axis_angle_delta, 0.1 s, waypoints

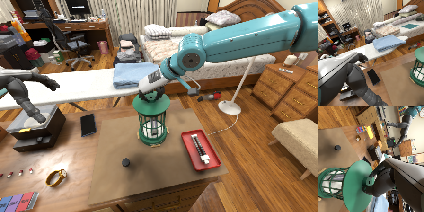R 525 -110 237, 42 -9 -90, 16 99 -2, 15, tips 16 25 124, 15 66 125, 6 45 63. L 512 181 301, 2 -39 -92, -100 -4 0, 96, tips 14 27 114, 21 -121 115, 4 -122 116. Base. Head -17 42. Camera 154 -25 535, 71 -22 -67, -30 -95 0

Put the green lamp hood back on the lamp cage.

right position: 0.0 0.0 -0.7; rotation: 0.48 -0.85 0.23 0.1; gripper: 0.0; thumb: 0.1 1.9 -0.6; index: 0.3 -1.9 -0.6; middle: 0.0 -0.1 0.0
left position: 0.0 0.0 0.0; gripper: 9.6; thumb: 0.0 0.0 0.0; index: 0.0 0.1 0.0; middle: 0.0 0.0 0.0
base: 0.0 0.0 0.0
head: 1.0 0.0
